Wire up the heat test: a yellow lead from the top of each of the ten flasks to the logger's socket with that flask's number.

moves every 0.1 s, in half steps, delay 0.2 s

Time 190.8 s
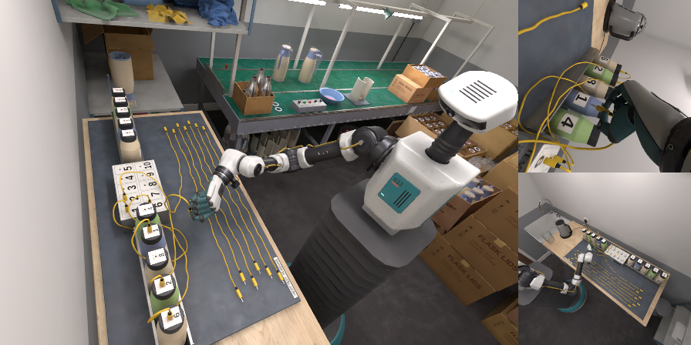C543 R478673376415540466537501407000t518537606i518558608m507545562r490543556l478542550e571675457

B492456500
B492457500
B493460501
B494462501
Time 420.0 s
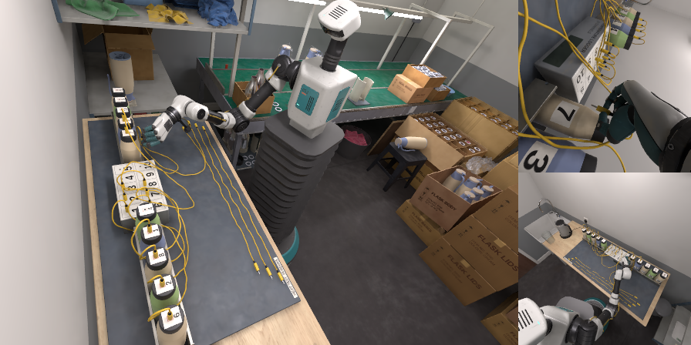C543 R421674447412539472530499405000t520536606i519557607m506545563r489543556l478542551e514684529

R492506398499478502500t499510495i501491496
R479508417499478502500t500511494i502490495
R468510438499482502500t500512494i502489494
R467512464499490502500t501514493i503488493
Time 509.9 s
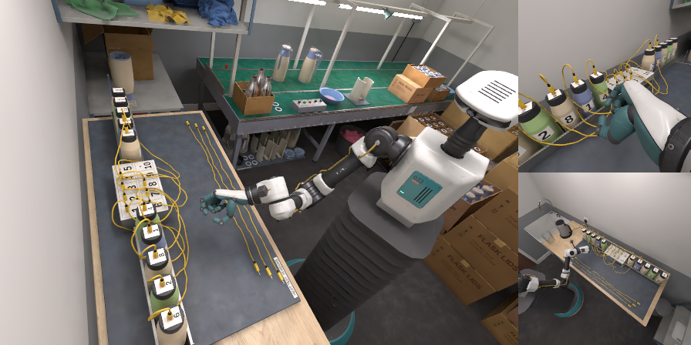C543 R499671366455568442413483547009t518530607i518564608m507543574r490540566l478539559e593687423

R612544480518446487500
R614544481518444487500
R612546480519444488500
R609552477519444488500
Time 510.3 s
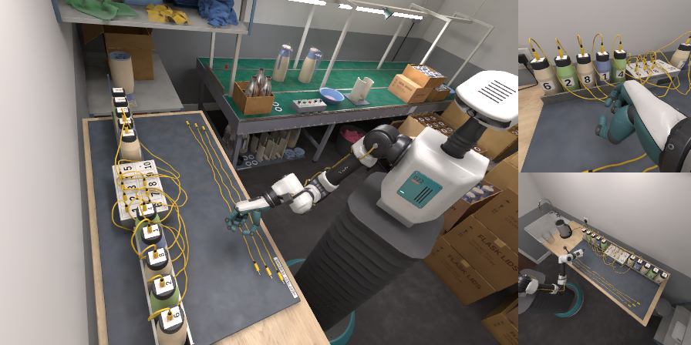C543 R520680363480577440402486514009t518530607i518564608m507543574r490540566l478539559e604691434

R599558475517448489500
R573564476514456490500
R542568479512464492500
R513560483508478495500
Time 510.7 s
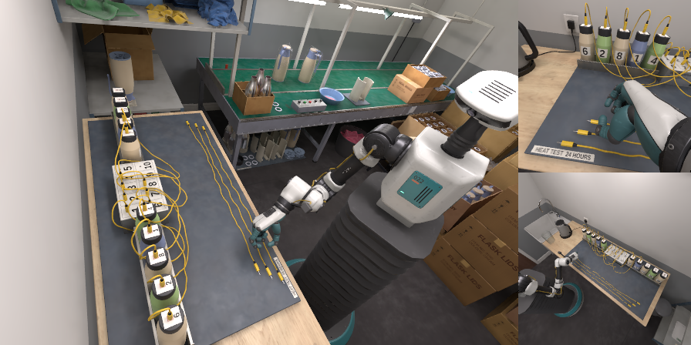C543 R543691360508585448404494474009t518530607i518564608m507543574r490540566l478539559e613694438

R493542491503490497500
R491520495
hold
R501498496
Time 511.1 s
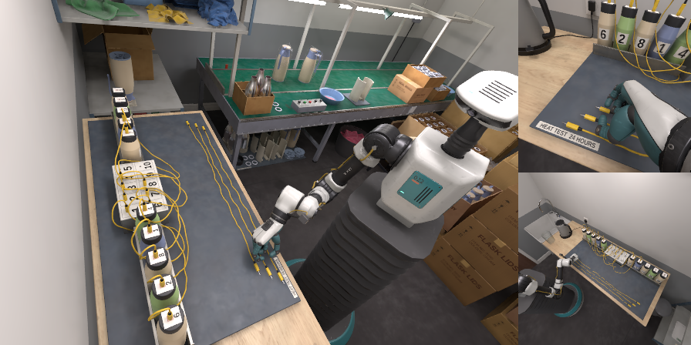C543 R548704357521587456410500457009t518530607i518564608m507543574r490540566l478539559e616694438

hold
hold
hold
hold
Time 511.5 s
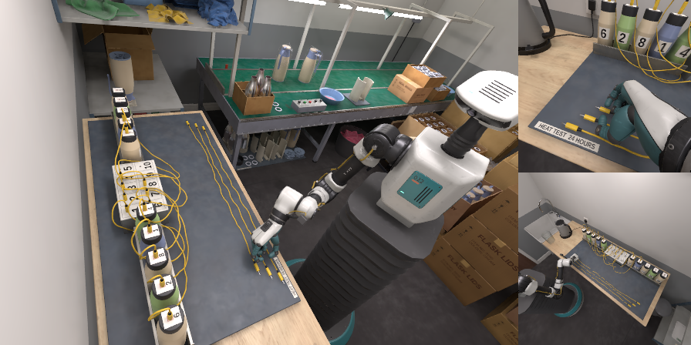C543 R548704356521587456410500457009t518530607i518564608m507543574r490540566l478539559e615694438

hold
R501498498
R499500497
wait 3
R491510495
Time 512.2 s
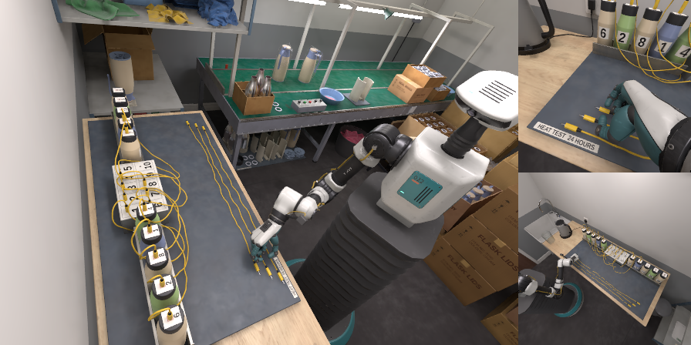C543 R548704356521587456410500457009t518530607i518564608m507543574r490540566l478539559e615694438

R479524488502502501500
R473538486
R475544486500502500500
R486540492500502500500
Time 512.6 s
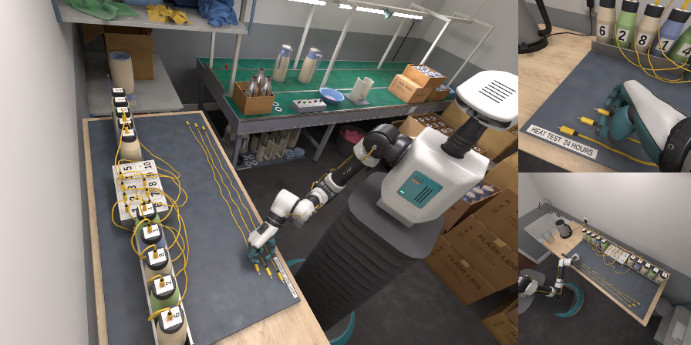C543 R545707356520587456409500458009t518530607i518564608m507543574r490540566l478539559e614694437

R497528497
R503522499
R504516500
R506518502
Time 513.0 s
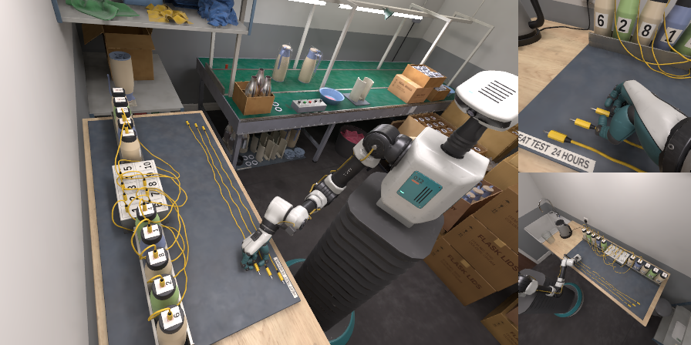C543 R542716354520588456409500459009t518530607i518564608m507543574r490540566l478539559e614694435

R506524502
R506524502t499499501
Rt498499501
hold
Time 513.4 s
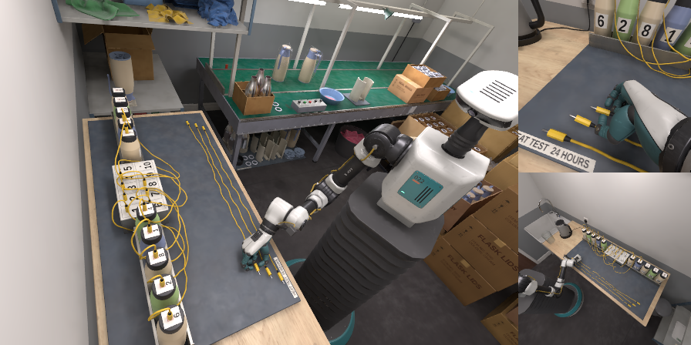C543 R542716354519587455409498459008t519530605i518564607m506543574r490540566l478539559e615695435

Rt497498502i499500502
hold
hold
Rt496498503
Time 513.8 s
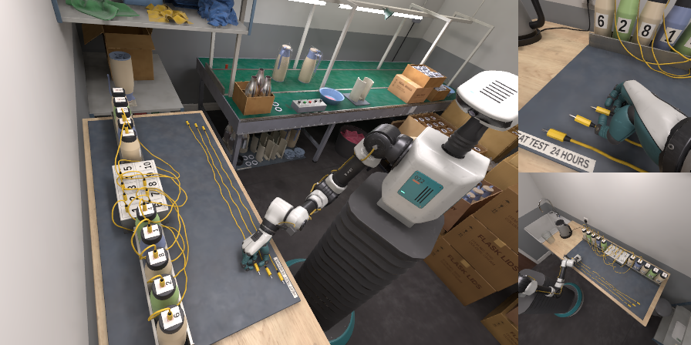C543 R542716354519587455409498459009t519530605i518564607m506543574r490540566l478539559e615695435

hold
Ri499501503
hold
Rt497503502i500496502
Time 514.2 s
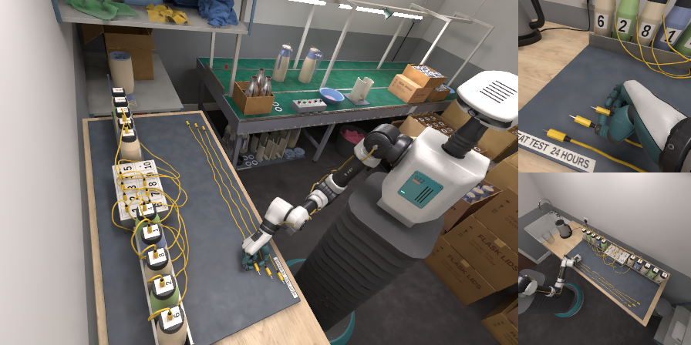C543 R542716354519587455409498459008t519530606i518564607m507543574r490540566l478539559e615695435

Rt498504501i500495501
Rt499504500
Ri501495500
Rt498502500i500495500
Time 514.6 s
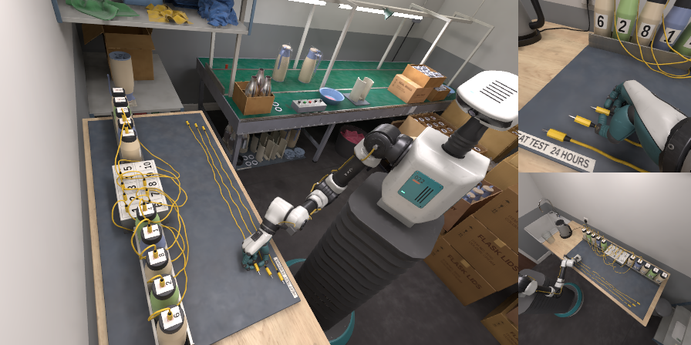C543 R542716354519587455409498459005t519532606i518561608m507543574r490540566l478539559e615695435

Rt498502501i500496501
Rt498499501i500501501
Rt499505498i501496498m500500498r500500499l501500499
Rt499510496i502491496m500500497r500500497l501500497
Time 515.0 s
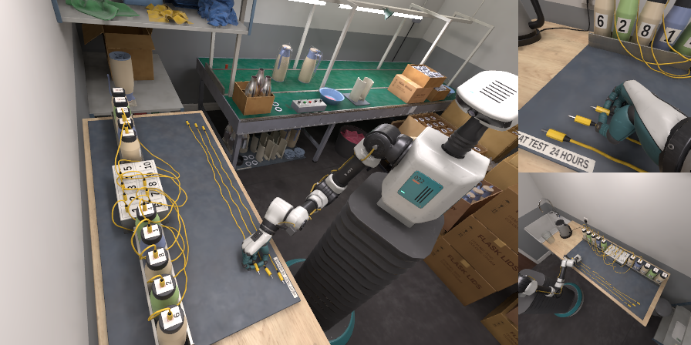C543 R542716354519587455409498459001t520534605i519557607m507543574r490540566l478539559e615695435

Rt499513495i502488495m500500497
Rm500500497r500500497
Rt499512495m500500497r500500497l501501497
Ri500488494m500500497
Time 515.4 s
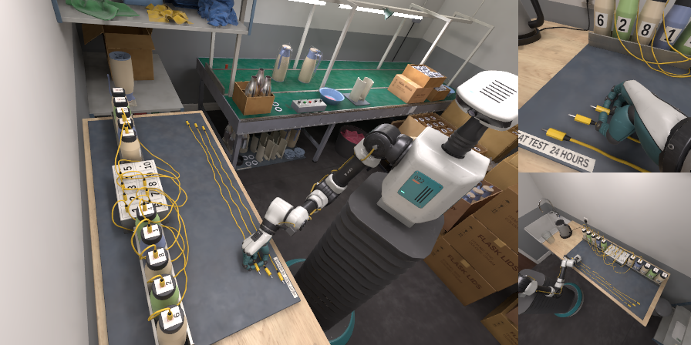C543 R542717354519587455409499459000t520535604i521557606m507544571r490540563l479539557e615695435

Rm500500497r500500497
R504518500m500500497r500501497l500500498
R504510500
R503502499m500500497r500501497l500501498
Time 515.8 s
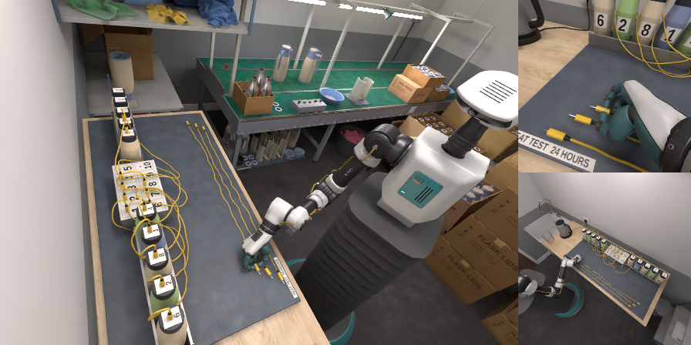C543 R542717354519587455409499459000t520536605i521557607m507544567r490540560l479540554e615695435

R503492499
R503480499
R501460496t500513494i501487493m500501498r500501499l500501499
R500444496500498504500t500509496i500490495
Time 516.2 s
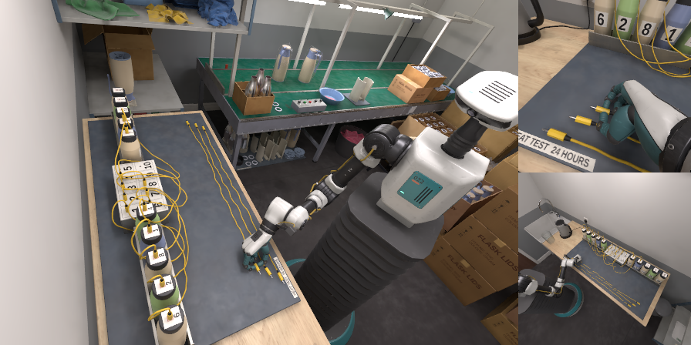C543 R542716354520588456409500459000t519536605i520557607m507544564r490541557l479541552e615695435

R500434496506490517500t500505497i500494497
R497434497512480530500r499501499
R486438497517474541500t500506497
R475448499518470543500
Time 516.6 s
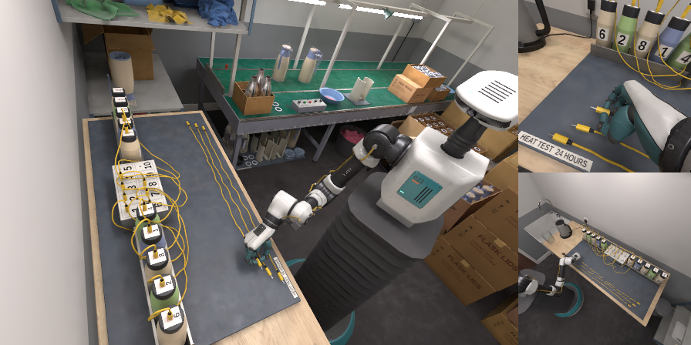C543 R541705354515590459411494455000t518535606i519556607m507545563r490542556l478542551e613694434

R465458502518470543500
R458462503518470543500
R454466504516472542500t501507497i501494497
R452468503515472544500t501508496i501492496
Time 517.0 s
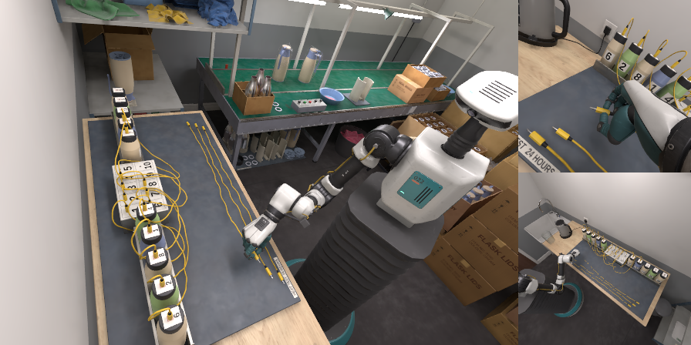C543 R534695355493596472427476436000t518535606i519556607m507545563r490543556l478542551e608693430

R452472503517472545500t501510495i502491495
R452474501517472545500t501511494i502490494
R452474501518472543500t501513494i502489494
R452474503518470543500t501514493i502487493
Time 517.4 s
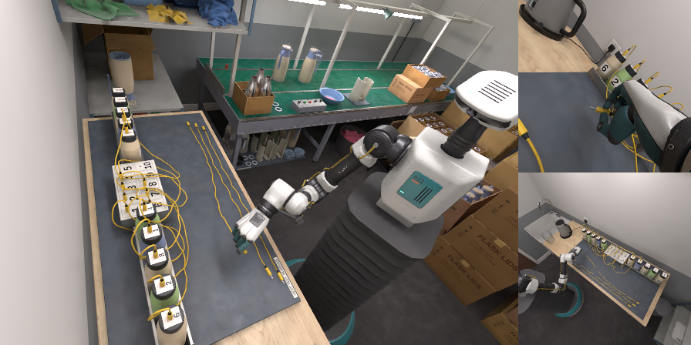C543 R523689356468593480451466419000t518535606i519556607m507545563r490543556l478542551e601691432

R452476503517470545500t501512494i502489494
R453478506515472544500t501513493i501487492
R454476504516472542500t502513492i502487491
R452474503518472543500
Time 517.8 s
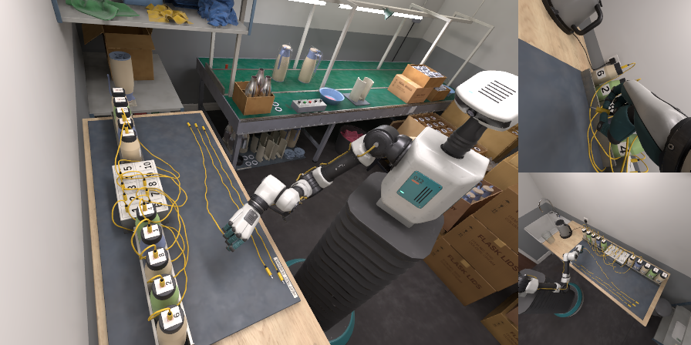C543 R512684357445581482481466408000t518536606i520556608m507545563r490543556l478542551e594687436

R452476503517472545500t501509495i502491494
R451476505517470545500t501511495i502490494
R453476506518470543500t501512494i503489493
R454476504516472542500t500508496i501492495
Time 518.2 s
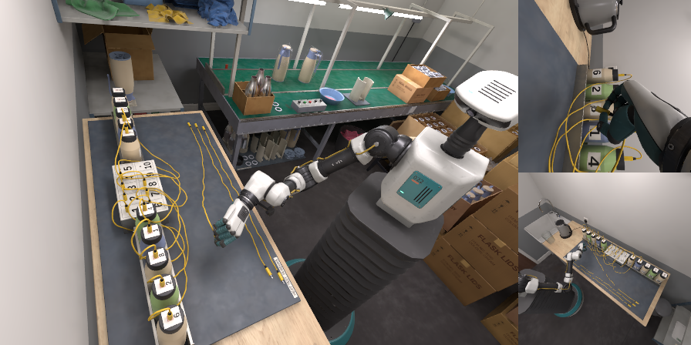C543 R500679357426563478509476403000t518535606i519556608m507545563r490543556l478542551e588683440

R460480504514476537500t500506497i501494497
R467482503511480532500
R473484503510484525500
R480488501506490517500t500506497
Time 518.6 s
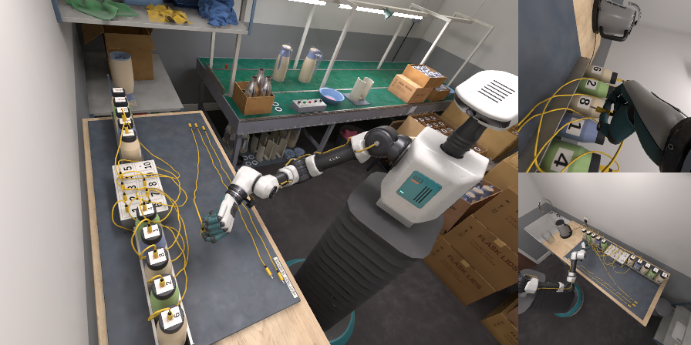C543 R490675358416544468532493405000t518535606i519556608m507545562r490543556l478542551e581677444

R491490501504494508500
hold
hold
hold
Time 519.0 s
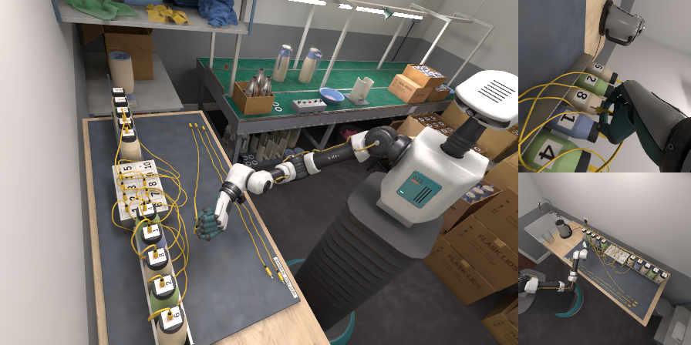C543 R486673358414537464539500408000t518535606i519556608m507545562r490543556l478542551e578674445

hold
R504498500
hold
R504498500
hold
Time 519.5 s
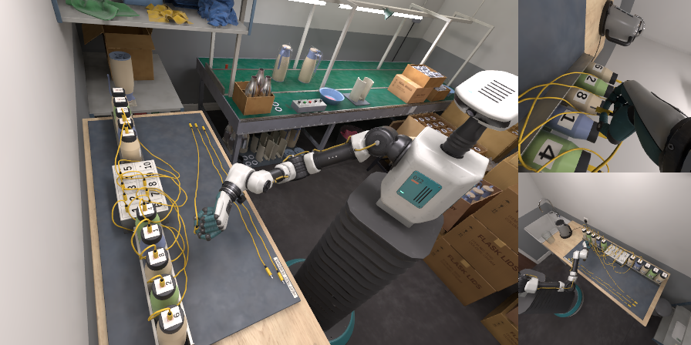C543 R486673358414537464539500408000t518535606i519556608m507545562r490543556l478542551e577674445

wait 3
B500499500
B499497500
B498494500
B497491500
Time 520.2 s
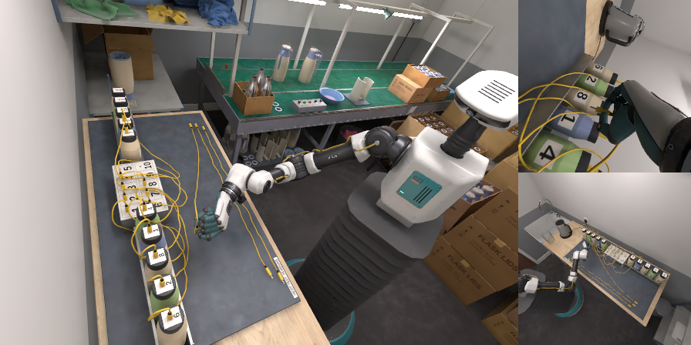C543 R486673359414537464539500408000t518535606i519556608m507545563r490543556l478542551e578674445

B496487500
B496484500
B495481500
B494479499
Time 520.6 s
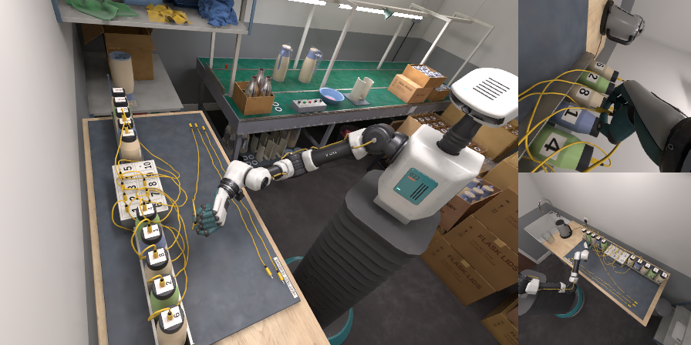C543 R484673363414537464539500408000t518535606i519556608m507545563r490543556l478542551e576674449

B493476499
B492473500
B491470500
B491468500
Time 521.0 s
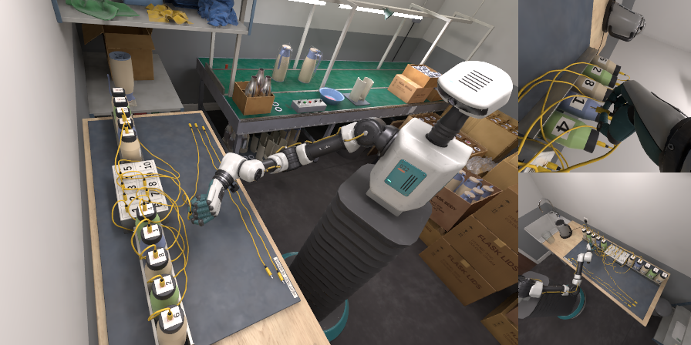C543 R479673372414537464538500408000t518535606i519556608m507545562r490543556l478542551e571674457

B491466499
B490464499
B489463500
B488461500
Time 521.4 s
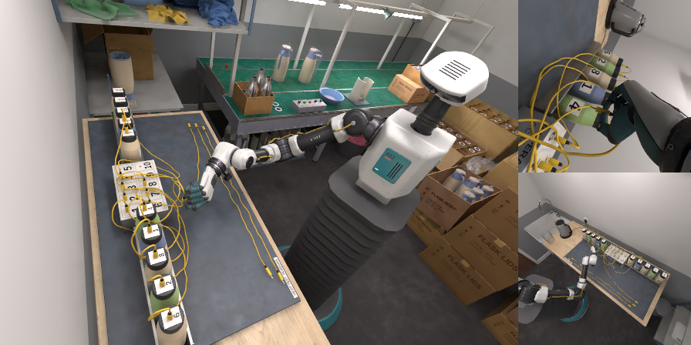C543 R471673385414537464538500408000t518535606i519556608m507545562r490543556l478542551e564674470

B488459499
B488457499
B488456500
B487456500
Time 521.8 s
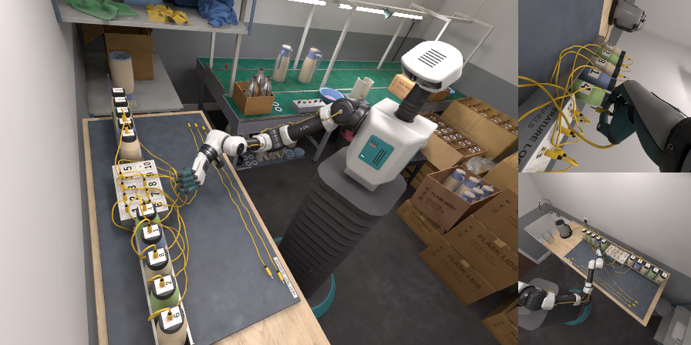C543 R463673401414537465538500408000t518535606i519556608m507545562r490543556l478542551e555674485

B487455499
B487455499
B487454499
B487455499
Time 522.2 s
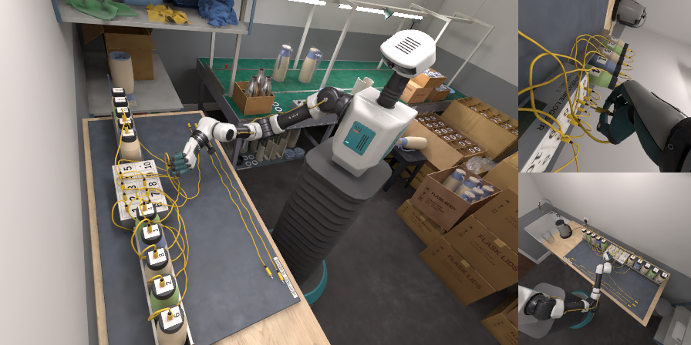C543 R452673419414537465538500408000t518535606i519556608m507545562r490543556l478542551e545674503

B487455500
B487455500
B487456499
B487456499
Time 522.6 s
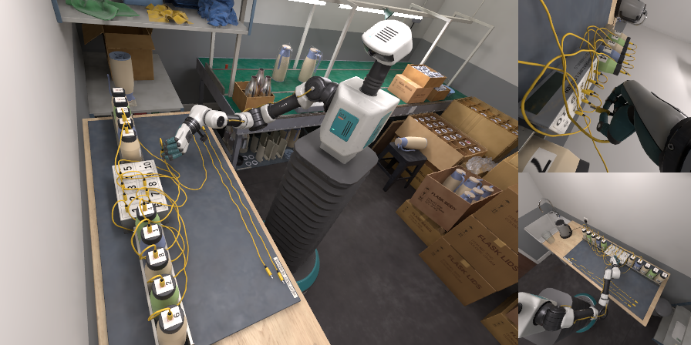C543 R444673436414537465538500407000t518535606i519556608m507545563r490543556l478542551e535674521

B488458500
B489459500
B489460499
B489462499
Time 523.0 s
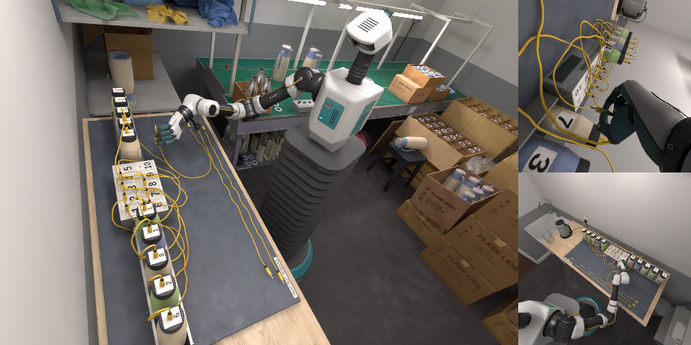C543 R434673454414537465538500407000t518535606i519556608m507545562r490543556l478542551e526674539

B489464500
B490467500
Rt500505498i502493496 B491469499
B492470499
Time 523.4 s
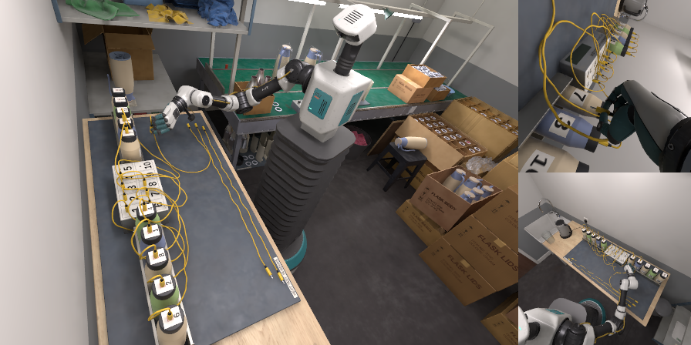C543 R424673471414537465538500407000t518535606i519556608m507545562r490543556l478542551e517674554

B493473500
B493476500
B493478500
B494481500
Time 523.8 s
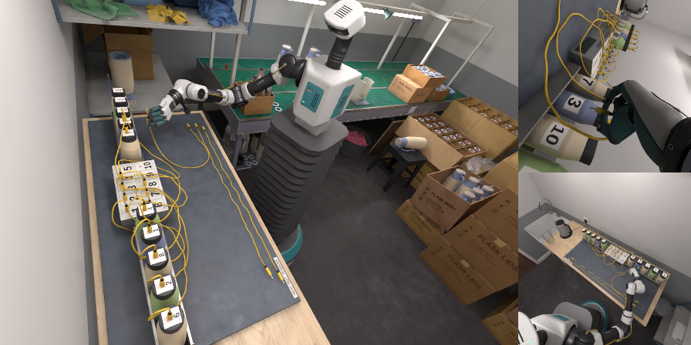C543 R419673481414537465538500407000t518535607i520556608m507545562r490543556l478542551e511674566

B496484500
B497488500
B497490500
B498493500
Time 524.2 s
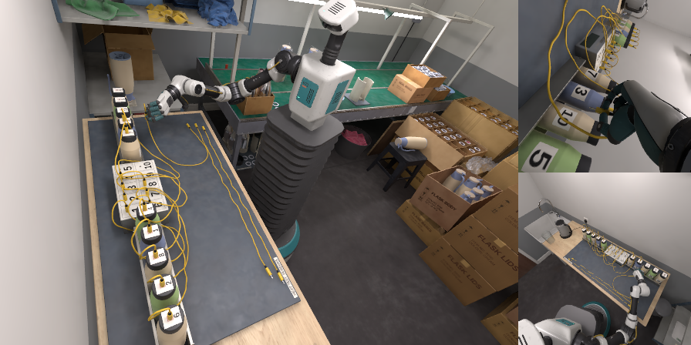C543 R414673490414537465538500407000t518535607i520556608m507545563r490543556l478542551e507674574

hold
hold
hold
hold
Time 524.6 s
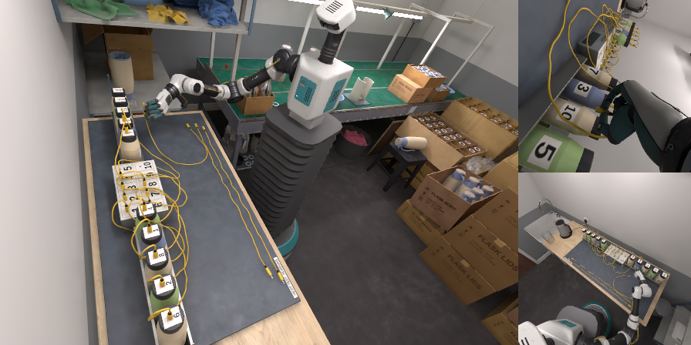C543 R413673492414537465538500407000t518535607i520556608m507545563r490543556l478542551e505674577

hold
hold
hold
hold
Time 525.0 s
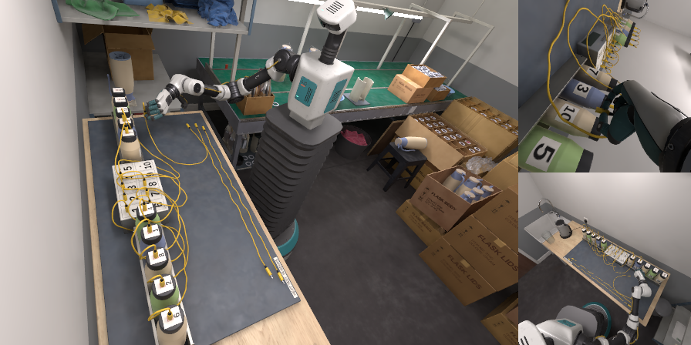C543 R413673491414537465538500407000t518535607i520556608m507545563r490543556l478542551e505674577

hold
hold
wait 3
R503496497
R511496483500498500500
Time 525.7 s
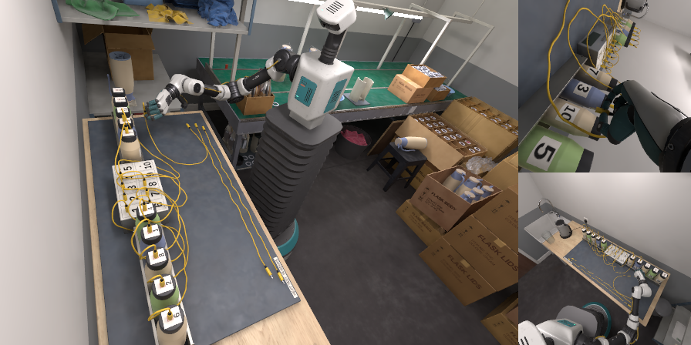C543 R413673492414537465538500407000t518535607i520556608m507545563r490543556l478542551e505674577

R517498464500496500500t501506497i500494496
R529498438500494500500
R536498419500490500500
R541498404500488500500
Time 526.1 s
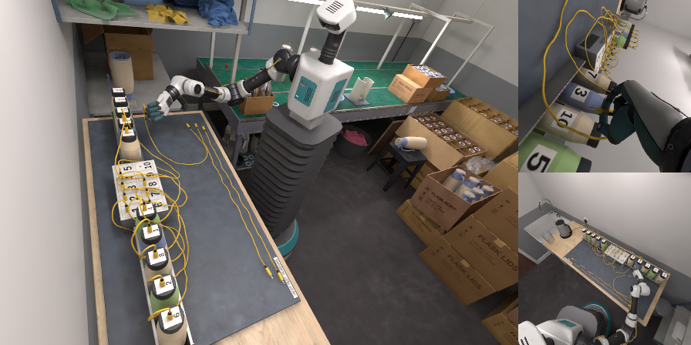C543 R415673487415537464539500408000t518535607i519556608m507545562r490543556l478542551e506676573

R544498397500488500500
R548498392500488500500
R550500392500488500500
R547500394500486500500
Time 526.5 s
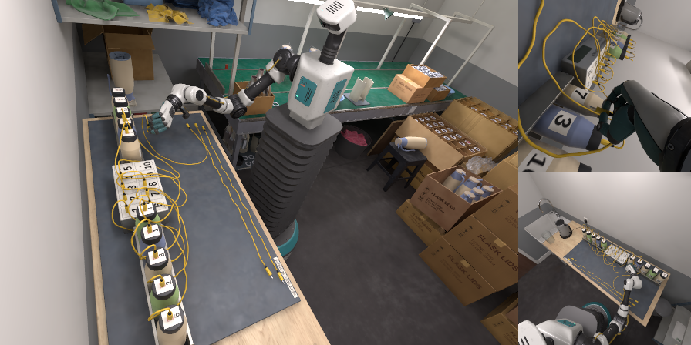C543 R423674466418537457547500412000t518535606i519556608m507545562r490543556l478542551e510680554

R544500395500486500500
R539502393500488500500
R527504395500488500500
R507508411500490500500t501507497
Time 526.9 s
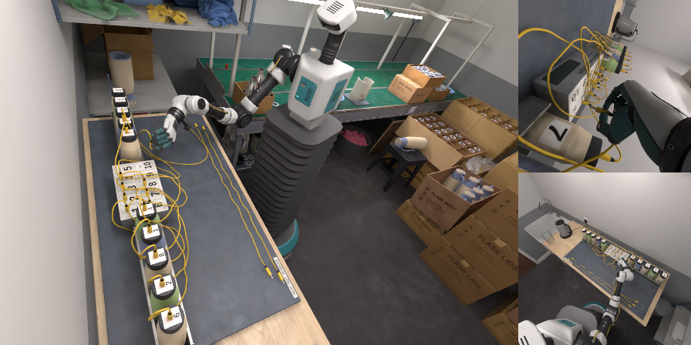C543 R431674446422537450554500416000t518535606i519556608m507545563r490543556l478542551e516680533

R487512429500492500500t501508496i501492495
R476512455t501510495i502491494
R477506475t501511494i502490493
R488502491t501512494i502489493
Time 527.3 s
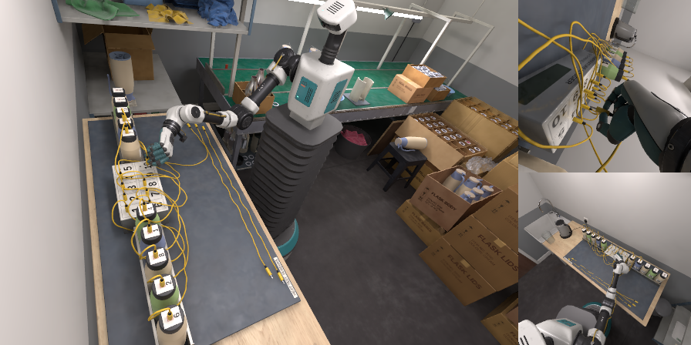C543 R432677426426537444560500420000t518535606i519556608m507545562r490543556l478542551e516672518

R499498497t501508496i501492495
Rt501506497i501494496
hold
hold
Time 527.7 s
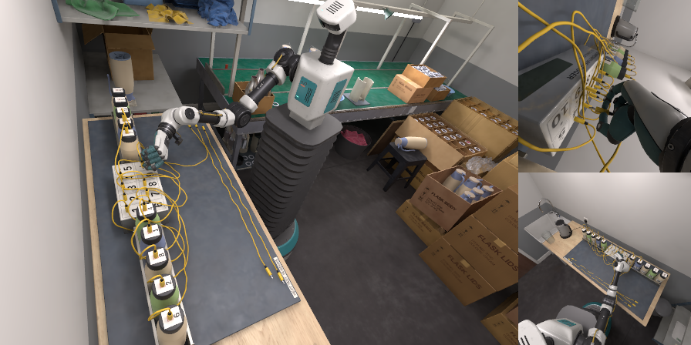C543 R429679423426537444560500420000t518535606i521556608m507545562r490543556l478542551e513668516

hold
hold
R502494501
R501494503
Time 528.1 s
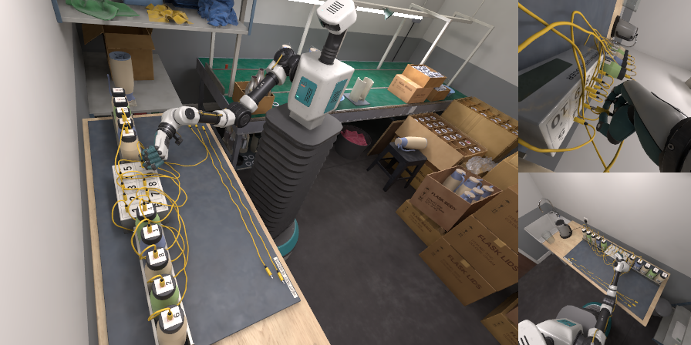C543 R430679423426537444560500420000t519535606i519556608m507545562r490543556l478542551e513668516

hold
hold
hold
R499514497
R495530496503498499500
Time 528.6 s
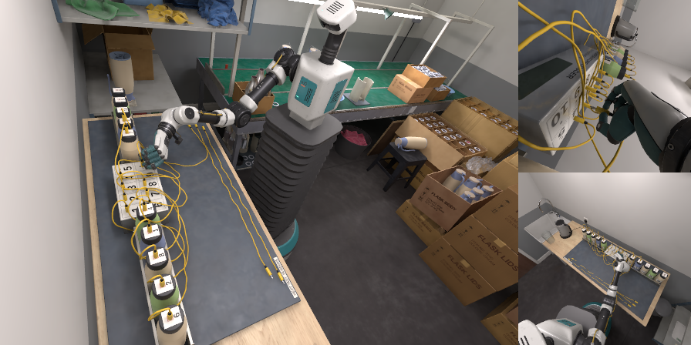C543 R429678424426537444560500420000t519535606i519556608m507545562r490543556l478542551e513668516

R497530497
R501520498
R504516499
R504512501
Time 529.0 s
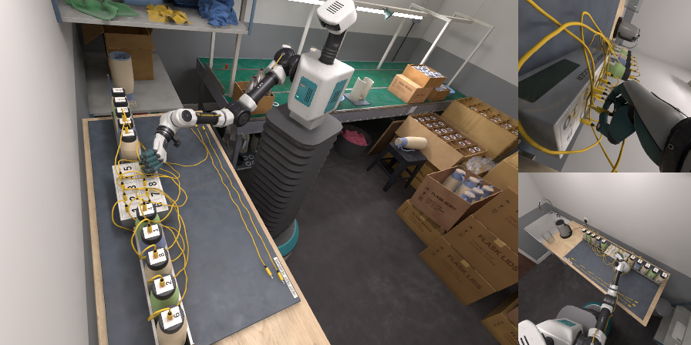C543 R428683423427538444561501421000t519535606i519556608m507545562r490543556l478542551e511667516

R502510501
R502508501
R502506501
Ri501493496
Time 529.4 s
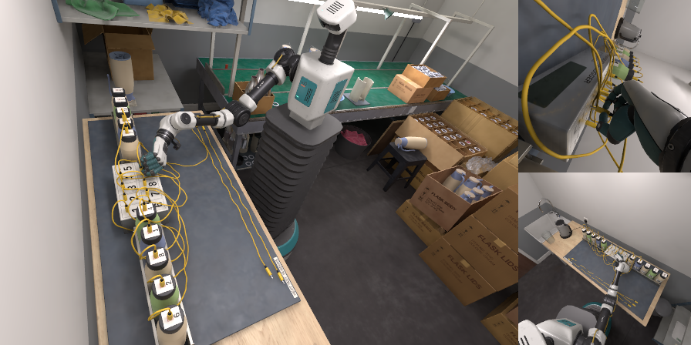C543 R428687423427538444561501421000t519535606i519556608m507545562r490543556l478542551e511667516

Rt500508497i501492495
Rt501509496i502490494
Rt501510495i502489493
Rt502517491i503483488m500500501r500500501
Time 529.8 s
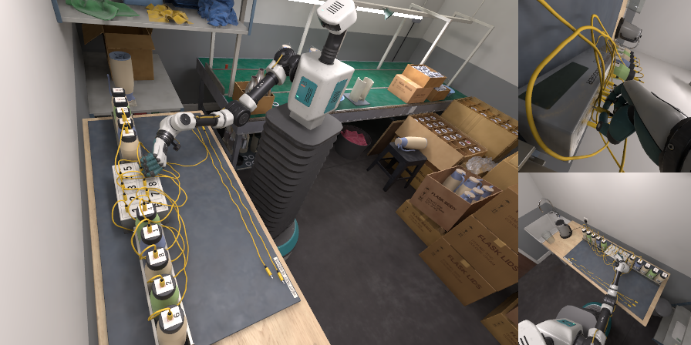C543 R428687423427538444561500421000t519535606i519556608m507545562r490543556l478542551e511667516

R503500503498500499500t502523486i501477481
R503500503t503523485
R503500503497500501500t504519488i504480484m500501499r500501499
R504502501t504515492i504483488r500501498l500501499
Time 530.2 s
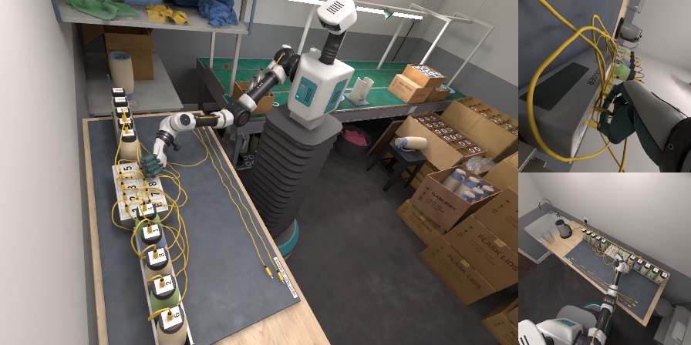C543 R428688423427538444561500421000t517536606i519556608m507545563r490543556l478542551e511667516

R504506501t504516491i504482487r500501499
R502508501501500498500t504519489i505480486
R502510501499500496500t504521487i505479484l500499501
R501512503498500495500t504523485i506477481
